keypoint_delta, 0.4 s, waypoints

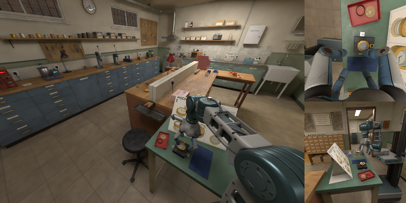R 195 500 380, 0 100 1, 98 0 22, 70, tips 0 -45 157, 45 0 157, 0 45 158, -45 0 157. Base. Camera 659, 0 52 85, 100 0 0

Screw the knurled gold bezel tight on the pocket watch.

R500472459496500496504500500t500500500i500500500m500500500r500500500 B500500500
